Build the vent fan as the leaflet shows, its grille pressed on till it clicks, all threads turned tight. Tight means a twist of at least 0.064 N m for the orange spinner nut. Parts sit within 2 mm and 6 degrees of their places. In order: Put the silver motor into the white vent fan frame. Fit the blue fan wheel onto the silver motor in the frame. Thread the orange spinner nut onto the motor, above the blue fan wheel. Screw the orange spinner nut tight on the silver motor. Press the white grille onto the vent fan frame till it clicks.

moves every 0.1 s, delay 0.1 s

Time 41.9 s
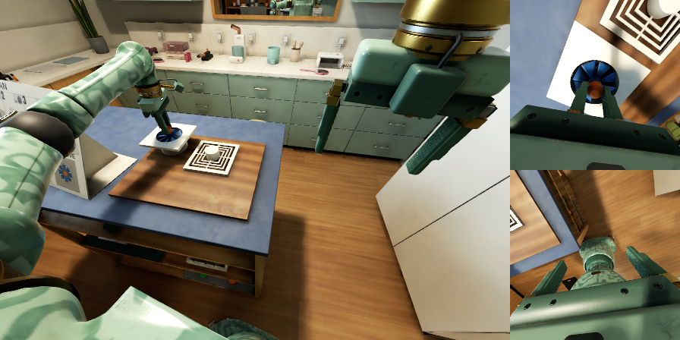C546 R537539297500600500594500466110e597493258 L418586383500600500499500400026e398544314

L499505500500552500500
L499506500500552500500
L499506500500553500500
L499506500501553500500
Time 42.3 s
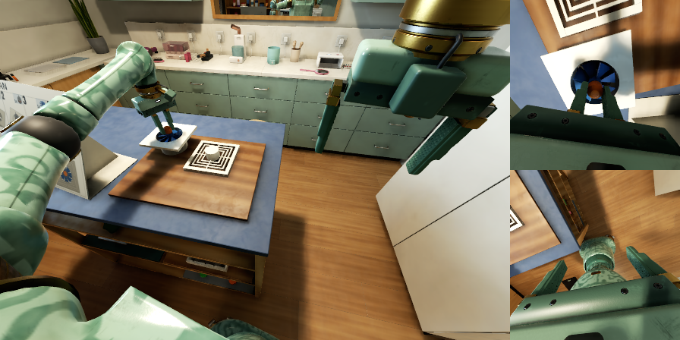C546 R537539297500600500594500466110e597493258 L418586383499600500429499429026e399546315

L499505499500553499500
L499505499500553499500
L499506500500553500500
L499506500500553500500
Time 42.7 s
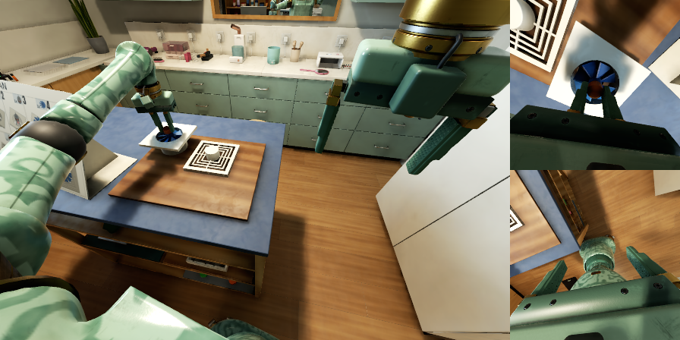C546 R537539297500600500594500466110e597493258 L418586383500600500400500500026e400549315

L499505500500553500500
L499506499500553499500
L499506499500547499500
L499506499500538500500
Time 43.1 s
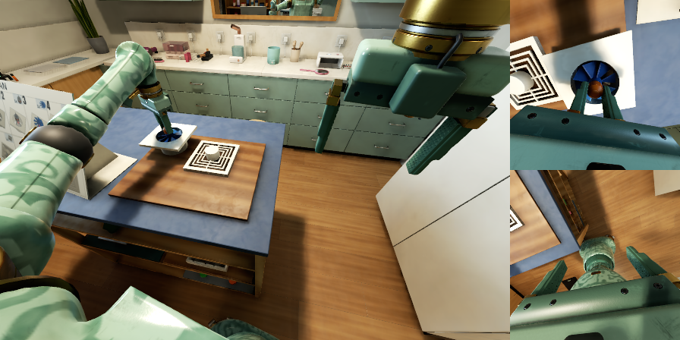C546 R537539297500600500594500466110e597493258 L418586383499600500428499569026e402551315

L500506499500525500500
L500506499499512500500
hold
hold
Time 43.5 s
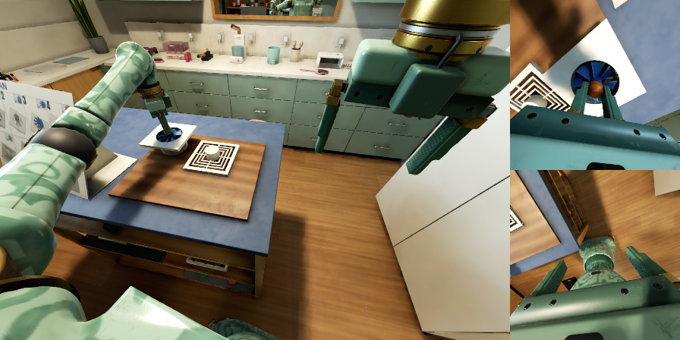C546 R537539297500600500594500466110e597493258 L418586383499600500452499588026e403553315

L499500500
L499500499499498499513
L499500499500488499500
L500499499500476500500
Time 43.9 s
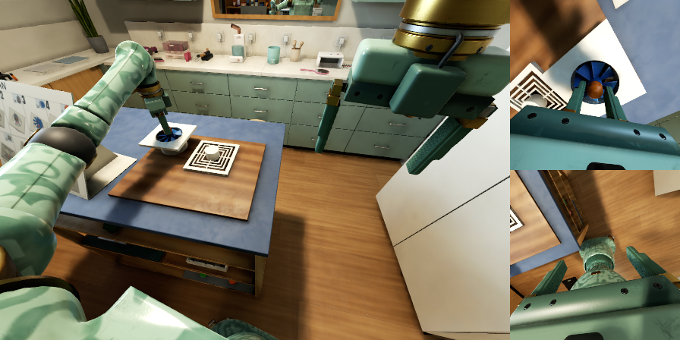C547 R537538297500600500594500466110e597493257 L418586383500600499449500586039e403552315

L500498500500463500500
L500499500500453500500
L500500499500448500500
L500499499500447500500
